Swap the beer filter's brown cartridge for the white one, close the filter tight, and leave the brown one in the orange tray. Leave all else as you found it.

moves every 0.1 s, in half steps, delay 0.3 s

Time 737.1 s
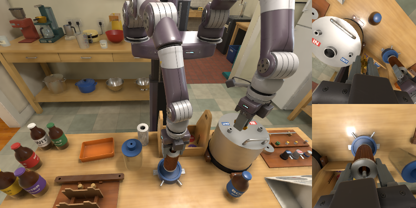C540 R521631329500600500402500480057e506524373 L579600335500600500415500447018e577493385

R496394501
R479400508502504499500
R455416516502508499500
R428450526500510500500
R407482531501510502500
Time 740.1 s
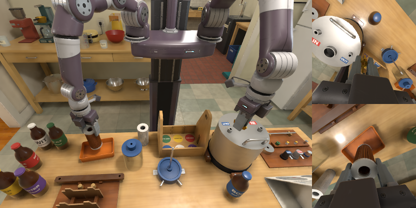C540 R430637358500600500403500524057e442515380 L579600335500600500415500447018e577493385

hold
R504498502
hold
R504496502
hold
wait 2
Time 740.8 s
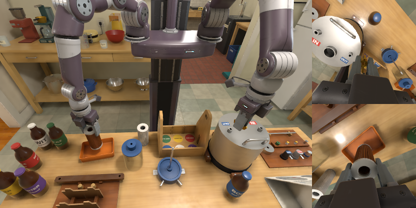C540 R430637358500600500403500524057e443515380 L579600335500600500415500447018e577493385

R501512497
R499526496
R499534496
R501536497
R501532502
R502524503
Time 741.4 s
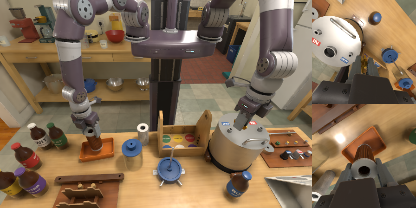C540 R430640357500600500403500524057e443519379 L579600335500600500415500447018e577493385

R501514502
R501508502
R501502502
hold
R502502503
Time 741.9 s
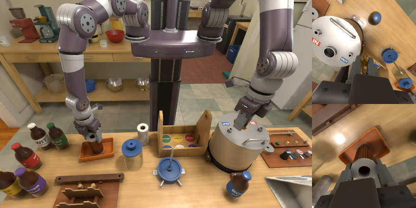C540 R430649356500600500403500524057e442527378 L579600335500600500415500447018e577493385

hold
R501498502
hold
hold
hold
R501496502
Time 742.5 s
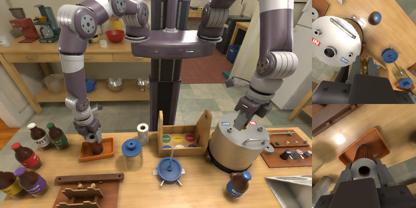C540 R430649356500600500403500524057e442527378 L579600335500600500415500447018e577493385

hold
hold
hold
R502498503500500500522
hold
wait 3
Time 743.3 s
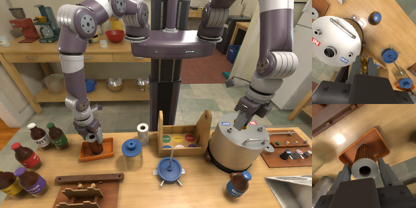C540 R430649356500600500403500524079e442527378 L579600335500600500415500447018e577493385

R501488502
R502470503
R509446506
R523422508500498500508
R549430515500494500500
R579458523500488500500
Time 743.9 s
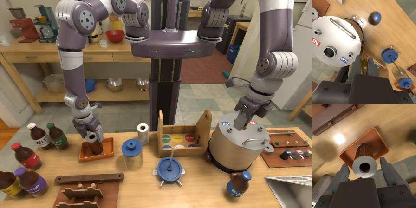C540 R430645356500600500403500524079e442524379 L579600335500600500415500447018e577493385

R596482526500484500500
R601494527500486500500
R603498529502488499500
R601500530502486499500
R601500530500486500500e580496478 Le500504500
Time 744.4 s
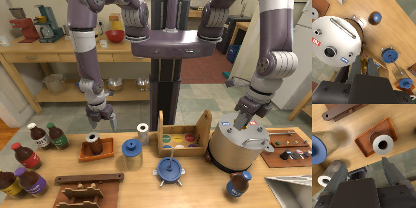C540 R449632361500600499401500515087e453509378 L579600335500600500415500447018e577493385

R601498527500488500500
R598508525502486499500
R589526523501484497500
R565538520499486498500
R531542513499490498500
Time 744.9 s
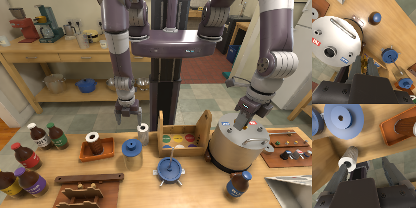C540 R476633369499600500400499502087e475506374 L579600335500600500415500447018e577493385

R509532506
R499514503
hold
hold
R501500502500500500492
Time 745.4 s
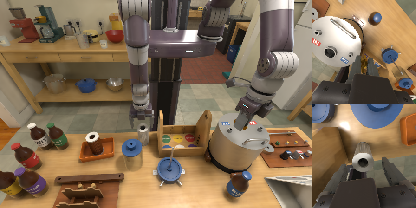C540 R488642372500600500400500493087e488515373 L579600335500600500415500447018e577493385

R503512501
R506526501
R504534502
R501532502
R501518502
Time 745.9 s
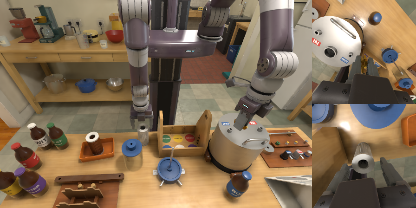C540 R488644372500600500400500493079e488517373 L579600335500600500415500447018e577493385

hold
R499498503
R499498503500500500472
hold
hold
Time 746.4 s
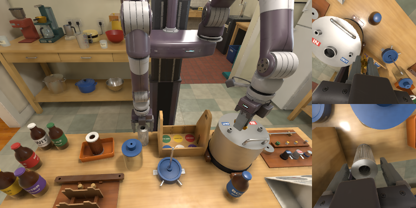C540 R489650372500600500400500493079e489523372 L579600335500600500415500447018e577493385

hold
hold
R498498501498500501493e504500488 Le499504498
R498498501498500501504
hold
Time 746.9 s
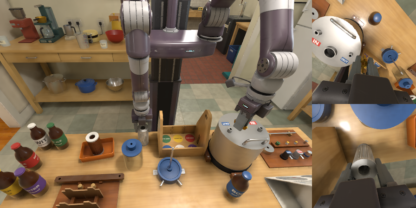C540 R489650372501600500400501493056e489523372 L579600335500600500415500447018e577493385

hold
hold
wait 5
R499478503
R498454501
R498426501500498500500
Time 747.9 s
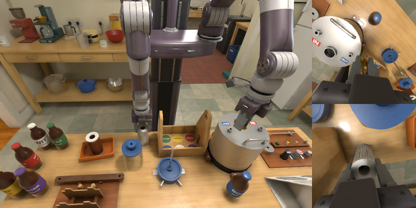C540 R488650372500600500400500493055e489523371 L579600335500600500415500447018e577494385

R501404502
R501394502
R500392500503498501500
R500392500
R500392500500498500500e493406561
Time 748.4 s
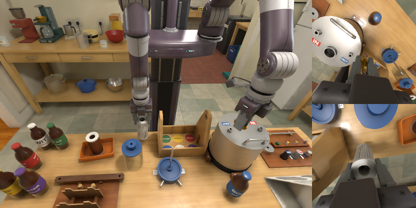C540 R488631372500600499400500492055e488508373 L579600335500600500415500447018e577494385

R499394496500496500500e492412569
R502396489
R504412461502498499500
R508434431500496500500
R515462409500494500500
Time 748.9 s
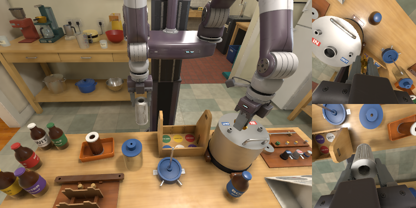C540 R488602371500600499401500490055e486481388 L579600335500600500415500447018e577494386

R526486401500494500500
R545496408500494500500
R562496421497494499500
R578496434497494499500
R589496443497494499500
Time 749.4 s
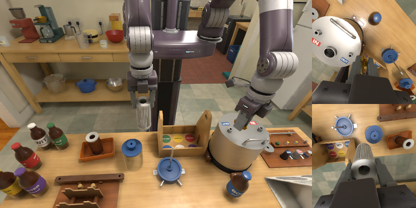C540 R493590350500600501401500486055e487476390 L579600335500600500415500447018e577494386

R592502451
R584512456499496498500
R555526471499496498500
R524536486
R506524498
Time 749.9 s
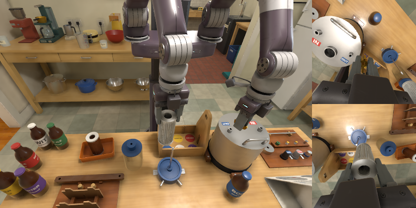C540 R516590333499600501402499481055e499487383 L579600335500600500415500447018e577494386

hold
hold
R498498504
hold
hold
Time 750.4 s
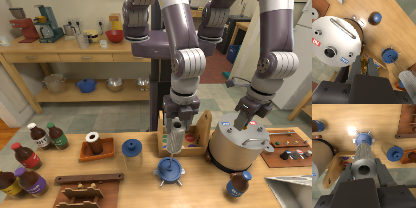C540 R521596329500600500402500479055e504494379 L579600335500600500415500447018e577494386

hold
hold
R498498504
hold
hold
hold
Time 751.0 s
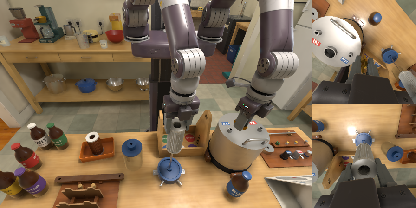C540 R521596329500600500402500479055e504494379 L579600335500600500415500447018e577494386

R498516501
R499538503
R501560502
R499578503
R498590504
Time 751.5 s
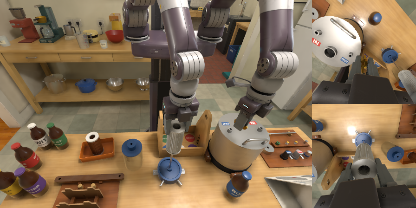C540 R521599330500600500402500479055e504495379 L579600335500600500415500447018e577494386

R498594504
R498596504
R498592504
R499572503
R499546503
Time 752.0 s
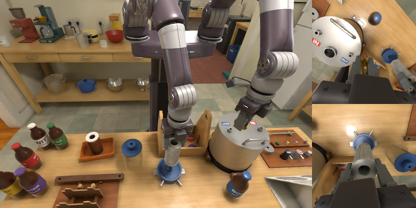C540 R521622329500600501402500479055e506512374 L579600335500600500415500447018e577494386

R499522503
hold
hold
hold
hold
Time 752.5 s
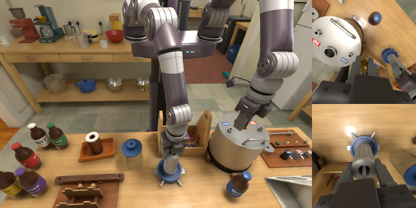C540 R521637329500600500402500479055e507527372 L579600335500600500415500447018e577494386

hold
R497502502
R498506504
R498508504
R499508503
R498508501
R498508501
R498508501
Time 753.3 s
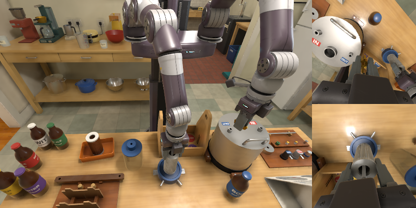C540 R521639330500600500402500479055e506528371 L579600335500600500415500447018e577494386

R499508503
R499508503
R498508501
R497508502
R498512504
